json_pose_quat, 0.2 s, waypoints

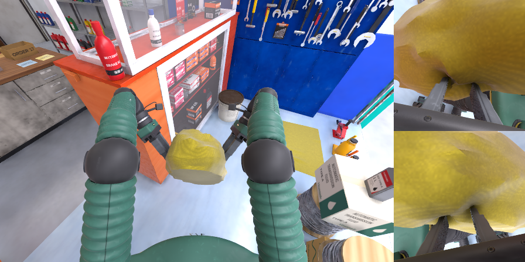R 453 -107 990, -43 54 -72, 86 0 -51, 43. L 458 106 991, -41 -54 -74, -87 -2 50, 42. Base. Head 0 47. Camera 115 -7 1497, 68 0 -73, 0 -100 0
{"right": {"position": [0.453, -0.107, 0.990], "rotation": [0.373, -0.707, -0.601, -0.010], "gripper": 0.043}, "left": {"position": [0.458, 0.106, 0.991], "rotation": [0.364, 0.714, -0.598, 0.017], "gripper": 0.042}, "base": [0.000, 0.000, 0.000], "head": [0.001, 0.821]}

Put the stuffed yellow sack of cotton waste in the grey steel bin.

{"right": {"position": [0.453, -0.092, 0.992], "rotation": [0.378, -0.704, -0.601, -0.026], "gripper": 0.039}, "left": {"position": [0.455, 0.097, 0.992], "rotation": [0.377, 0.708, -0.596, 0.027], "gripper": 0.039}, "base": [-0.012, 0.080, 0.311]}
